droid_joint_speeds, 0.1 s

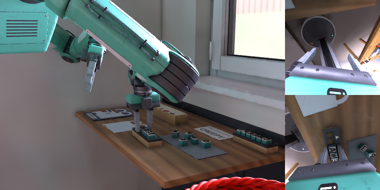R joints 43 34 -75 109 -131 88 -8, 453 -116 46, 1 1 -100, 98 -22 1, 34. L joints 54 17 -80 123 80 -90 74, 274 -55 209, -39 -21 -89, -38 -85 37, 110. Torso joints 726. Camera -212 -1104 393, 55 82 -19, 83 -56 -1

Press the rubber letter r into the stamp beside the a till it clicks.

[0.05, 0.03, 0.04, 0.12, 0.06, 0.10, 0.05, 0.69, 0.00, 0.00, 0.00, 0.00, 0.00, 0.00, 0.00, 0.00, 0.000]
